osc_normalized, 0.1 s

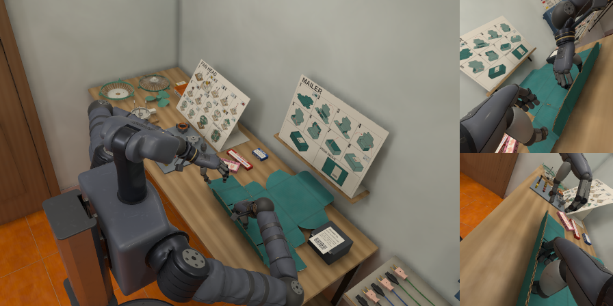R 472 18 36, -1 -2 -100, 17 98 -2, 44, tips 15 18 124, 21 77 126, 4 77 125, -12 77 122, -28 79 109. L 474 196 118, 27 -22 -94, -73 59 -34, 47, tips 15 -16 124, 21 -78 125, 4 -78 125, -13 -78 121, -27 -80 110. Base. Camera -190 -646 1211, 49 57 -66, 81 -58 9

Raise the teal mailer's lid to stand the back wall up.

[-0.067, -0.006, 0.005, -0.004, 0.004, 0.032, 0.09, 0.000, 0.000, 0.000, 0.000, 0.000, 0.000, 0.000, 0.000, 0.000, 0.000, 0.000, 0.000, 0.000, 0.000, 0.000, 0.000, 0.000, 0.000, 0.000, 0.000, 0.000, 0.02, 0.000, 0.000, 0.000, 0.000, 0.000, 0.000, 0.000, 0.000, 0.000, 0.000, 0.000, 0.000, 0.000, 0.000, 0.000, 0.000, 0.000, 0.000]
